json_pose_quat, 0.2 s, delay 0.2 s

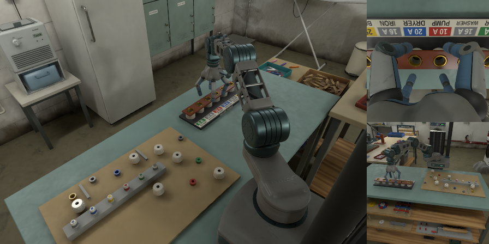R 627 -382 77, 0 0 -100, 72 70 0, 99, tips 0 -59 157, 59 0 158, 0 59 158, -59 0 158. Base. Camera -34 474 771, 56 -54 -64, -72 -69 -4
{"arm": {"position": [0.627, -0.382, 0.077], "rotation": [0.001, -0.389, -0.921, -0.002], "gripper": 0.099, "thumb": [0.000, -0.059, 0.157], "index": [0.059, 0.000, 0.158], "middle": [0.000, 0.059, 0.158], "ring": [-0.059, 0.000, 0.158]}, "base": [0.000, 0.000, 0.000]}

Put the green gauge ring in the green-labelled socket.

{"arm": {"position": [0.627, -0.382, 0.093], "gripper": 0.098, "thumb": [0.000, -0.059, 0.158], "index": [0.058, 0.000, 0.158]}}
